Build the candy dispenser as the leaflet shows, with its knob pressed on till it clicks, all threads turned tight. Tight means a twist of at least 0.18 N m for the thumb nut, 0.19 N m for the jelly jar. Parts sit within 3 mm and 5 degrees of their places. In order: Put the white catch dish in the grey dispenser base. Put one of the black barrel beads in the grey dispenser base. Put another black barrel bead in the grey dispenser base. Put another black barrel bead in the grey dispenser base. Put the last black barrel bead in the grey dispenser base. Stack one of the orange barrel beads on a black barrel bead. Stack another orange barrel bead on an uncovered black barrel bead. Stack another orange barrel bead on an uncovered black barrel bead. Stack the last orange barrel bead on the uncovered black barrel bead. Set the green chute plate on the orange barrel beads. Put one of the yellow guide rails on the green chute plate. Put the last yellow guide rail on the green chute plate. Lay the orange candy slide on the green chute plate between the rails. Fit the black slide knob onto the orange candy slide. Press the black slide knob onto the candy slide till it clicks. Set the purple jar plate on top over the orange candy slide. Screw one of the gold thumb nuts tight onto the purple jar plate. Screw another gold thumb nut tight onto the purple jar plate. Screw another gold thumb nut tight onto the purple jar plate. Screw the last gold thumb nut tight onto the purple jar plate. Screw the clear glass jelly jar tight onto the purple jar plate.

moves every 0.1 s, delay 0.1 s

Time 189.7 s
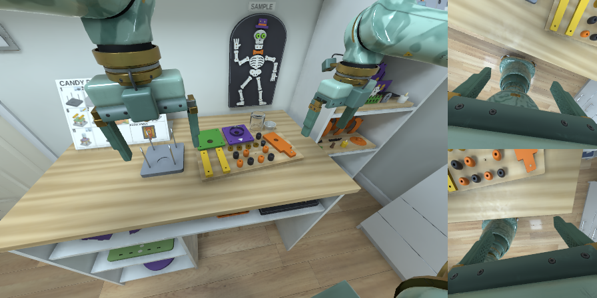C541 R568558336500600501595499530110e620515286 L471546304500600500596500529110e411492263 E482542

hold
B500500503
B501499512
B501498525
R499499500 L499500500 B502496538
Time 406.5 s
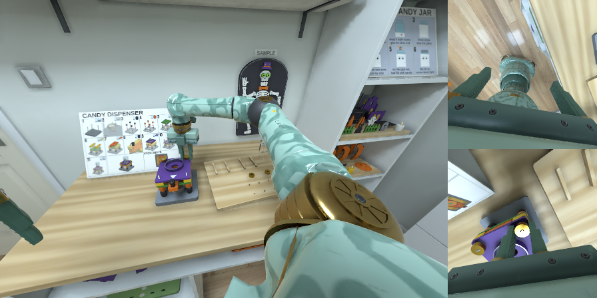C532 R462591382500600501596500473025e530533357 L429550265500600500552500585110e411496195 E440532

R500500500500554500500
R500500500500551500500e501490498
R501500500500532500500
R501500500501512500500
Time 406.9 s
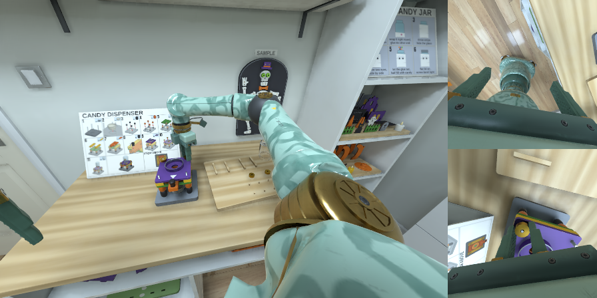C532 R462591382500600501554501416025e529530356 L429550265500600500552500585110e411496195 E440532

hold
R501500500500500500500
hold
hold
R501500500500497500510
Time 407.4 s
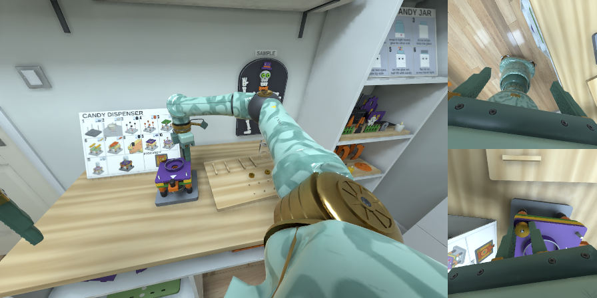C532 R462591382500600501550501414025e529530356 L429550265500600500552500585110e411496195 E440532

R501500500500491500507
R500499499500474500500
R500499499500457500500
R500499499500448500500
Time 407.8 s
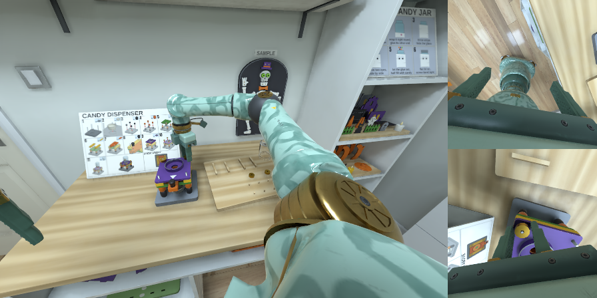C532 R462591382500600501577501436032e529532356 L429550265500600500552500585110e411496195 E440532

R501499500500446500500
R501499500500446500500
R500499500500446500500
R500500499500446500500
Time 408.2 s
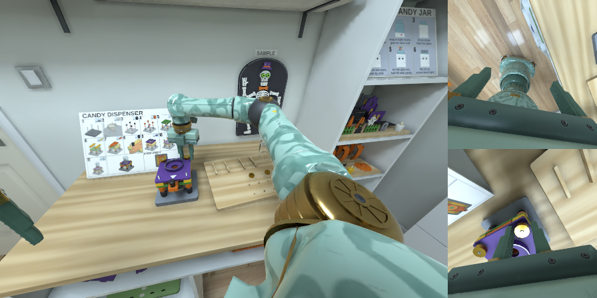C532 R462591382500600501600500507032e530535357 L429550265500600500552500585110e411496195 E440532

R501500499500446500500
R501500500500446500500e502503500
R501499500500447500500
R500499500501446500500
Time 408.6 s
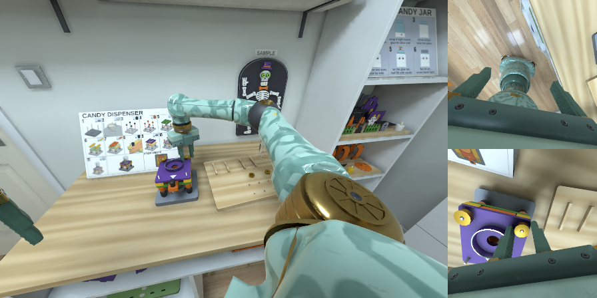C532 R463591382500600501567499575032e530536357 L429550265500600500552500585110e411495195 E440532

R500499500501446500500
R501500500500446500500
R501500500500447500500
R500500500500447500500
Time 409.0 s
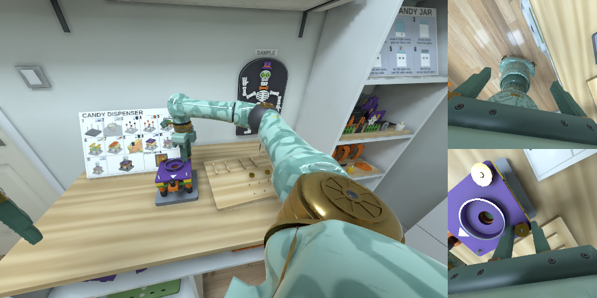C532 R463591382500600501496499600032e530539357 L429550265500600500552500585110e411495195 E440532

R500499500501447500500
R499499500501447500500
R500500500500446500500e499503500
R500500499500447500500
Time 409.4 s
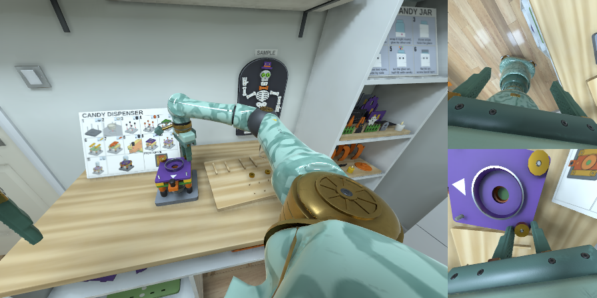C532 R462591382500600502428499569032e530542357 L429550265500600500552500585110e411495195 E440532

R500499499501446500500
R500500500501446500500
R500500500500446500500
R500500500500447500500
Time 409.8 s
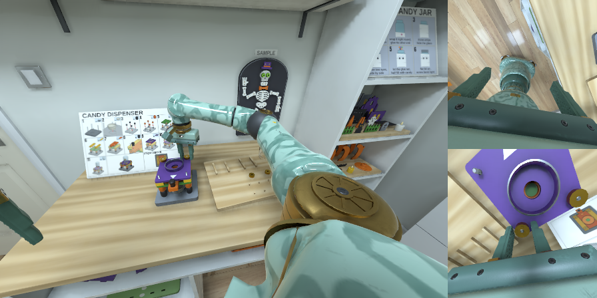C532 R462591383500600502400500499032e529545357 L429550265500600500552500585110e411495195 E440532

R500499499500450500484
R500499499501465500500
R500499499500484500500
R500499499500498500500
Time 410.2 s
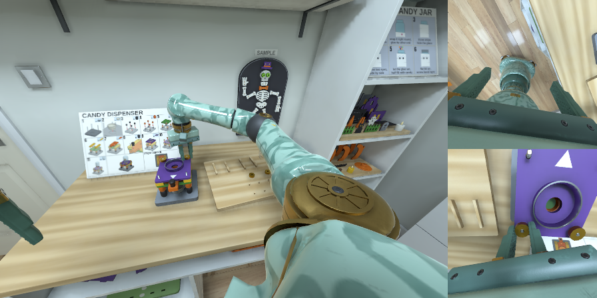C532 R462591382500600502413501451023e529546357 L429550265500600500552500585110e411495195 E440532

R500499499500506500492
R500499499500524500500
R501499500500541500500
R501500500500550500500
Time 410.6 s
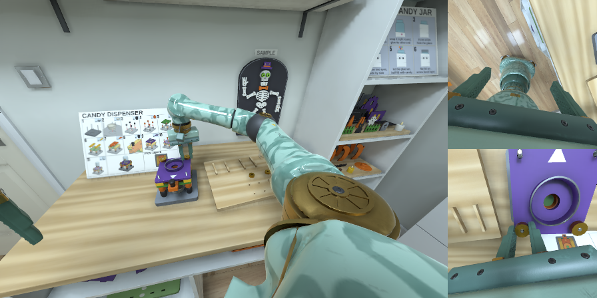C532 R462591383500600502401500488023e529546357 L429550265500600500552500585110e411495195 E440532

R501500500500552500500e502491500
R500500499500552500500
R500500499500551500500
R500500499500552500500
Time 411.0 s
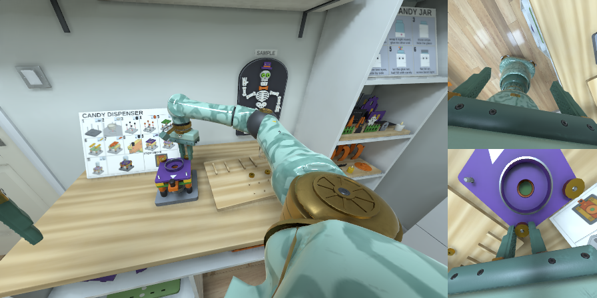C532 R462591382500600502419499558023e529542357 L429550265500600500552500585110e411496195 E440532

R500500500500551500500
R500500500500552500500
R500500500500552500500
R500500500500552500500
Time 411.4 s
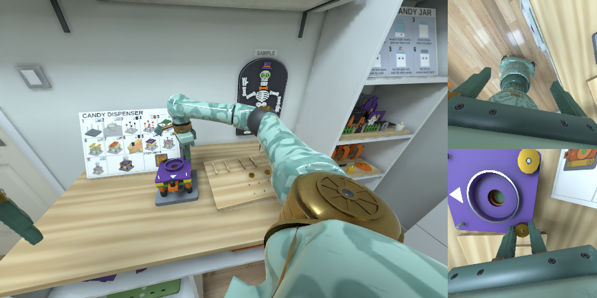C532 R462591382501600502471498596023e530540357 L429550265500600500552500585110e411496195 E440532

R500500500500551500500
R500500500500551501500
R500501500500552501500
R500501500500552501500e500493500
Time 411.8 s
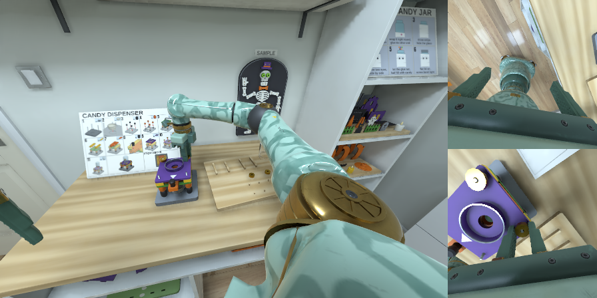C532 R463591382501600501543498590023e530539357 L429550265500600500552500585110e411496195 E440532

R500501500500548500500
R500501500500531500500
R500501500500513500500
hold
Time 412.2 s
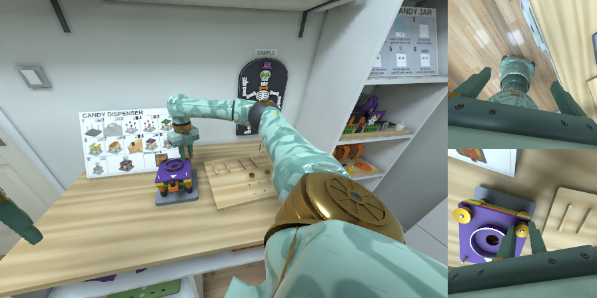C532 R462591382501600501579499562023e530536357 L429550265500600500552500585110e411495195 E440532

hold
R500501501500513500500
R500501500500527500500
R500501500500534500500
